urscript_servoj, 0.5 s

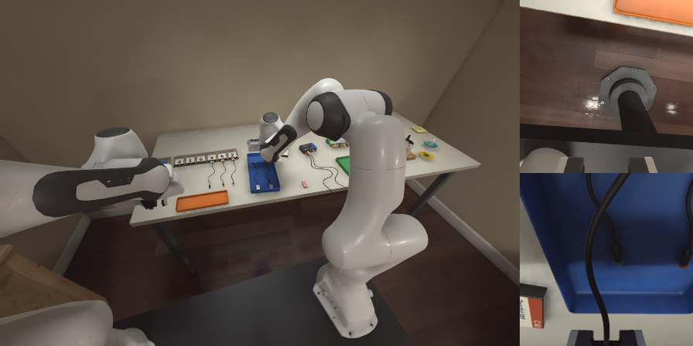R joints -5 30 9 113 -32 18 41, 734 -294 83, 38 -6 -92, 16 99 0, 17. L joints 3 -28 22 156 13 51 -160, 395 203 204, 0 0 -100, 9 -100 0, 30. Camera -84 -23 720, 70 -20 -68, -28 -96 0
servoj([-0.0838, 0.5293, 0.1637, 1.9694, -0.5600, 0.3078, 0.7121]) # right
rq_move(201) # right
servoj([0.0599, -0.4943, 0.3881, 2.7200, 0.2296, 0.8954, -2.7944]) # left
rq_move(159) # left

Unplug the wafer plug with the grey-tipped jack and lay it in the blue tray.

servoj([-0.0353, 0.7055, 0.0902, 1.8490, -0.5985, 0.2323, 0.7452]) # right
rq_move(254) # right
servoj([0.0599, -0.4936, 0.3873, 2.7190, 0.2299, 0.8970, -2.7950]) # left
